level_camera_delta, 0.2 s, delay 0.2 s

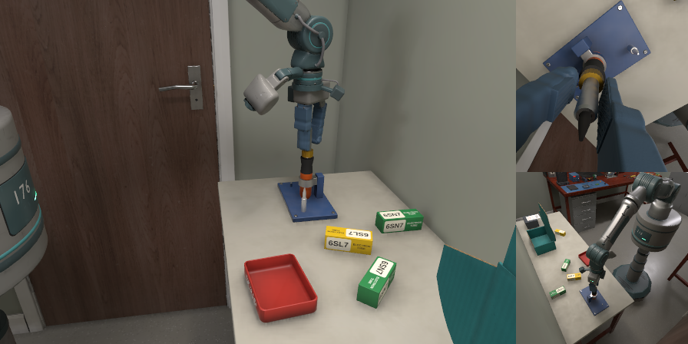R 110 315 836, 0 100 0, -69 0 -72, 26. Camera 478, 0 42 91, 100 1 0

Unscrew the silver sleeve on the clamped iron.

R497500510500608500500
